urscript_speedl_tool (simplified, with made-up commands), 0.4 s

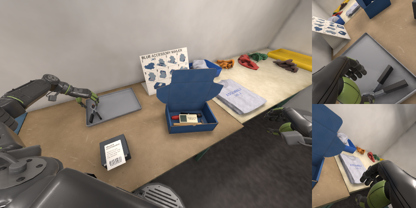R 419 335 221, 13 91 39, 28 -41 87, 29, tips 15 25 124, 21 69 125, 4 69 125, -12 69 121, -27 71 109. L -418 503 472, 4 100 1, -94 4 -34, 51, tips 15 -14 124, 21 -80 125, 4 -80 125, -13 -80 122, -28 -82 109. Base. Head 18 46. Camera 585, 0 72 69, 100 0 0

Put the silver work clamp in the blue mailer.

right: speedl(in_tool([0.000, 0.000, 0.000, 0.00, 0.00, 0.00]), a=5)
right: rq_move(176)
right: set_thumb([0.000, 0.000, 0.000])
right: set_index([0.000, 0.000, 0.000])
right: set_middle([0.000, 0.000, 0.000])
right: set_ring([0.000, 0.000, 0.000])
right: set_little([0.000, 0.000, 0.000])
left: speedl(in_tool([-0.006, 0.011, 0.059, -0.02, -0.01, -0.02]), a=5)
left: rq_move(120)
left: set_thumb([0.000, 0.000, 0.000])
left: set_index([0.000, 0.000, 0.000])
left: set_middle([0.000, 0.000, 0.000])
left: set_ring([0.000, 0.000, 0.000])
left: set_little([0.000, 0.000, 0.000])
set_base([0.000, 0.000, 0.000])
set_head([0.00, 0.00])
